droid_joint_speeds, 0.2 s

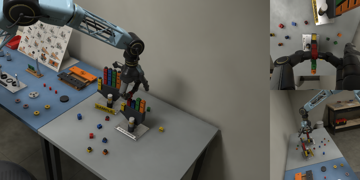R joints 30 40 32 89 -22 56 -28, 795 -112 186, 4 3 -100, 82 57 5, 11, tips 0 -20 157, 30 105 172, 0 15 159, -30 99 175. Torso joints 451. Base. Camera 399 -1164 1022, 30 76 -58, 94 -32 7

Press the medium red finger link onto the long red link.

[-0.01, 0.02, -0.02, 0.01, -0.01, -0.04, 0.03, 1.00, 0.000, 0.000, 0.000, 0.000, 0.000, 0.000, 0.000, 0.000, 0.000, 0.000, 0.000, 0.000, 0.000, 0.000, 0.000, 0.00]
